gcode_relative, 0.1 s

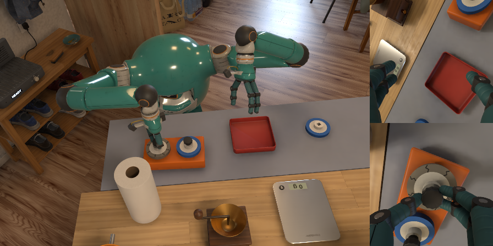R 472 -119 1004, 0 0 -100, -98 -20 0, 22, tips 0 -20 145, 12 20 146, -12 18 146. L 473 202 1105, 50 -17 -85, -85 -30 -45, 108, tips 0 63 145, 12 -62 147, -12 -62 147. Base. Camera 1276 -94 1980, -66 7 -75, 20 98 -9

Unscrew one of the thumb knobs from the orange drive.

T1 G91 G1 X0.0 Y-0.4 Z0.0 A0.1 B0.1 C12.0 S7.0
T2 G91 G1 X0.0 Y0.0 Z0.0 A0.0 B0.0 C0.0 S107.8
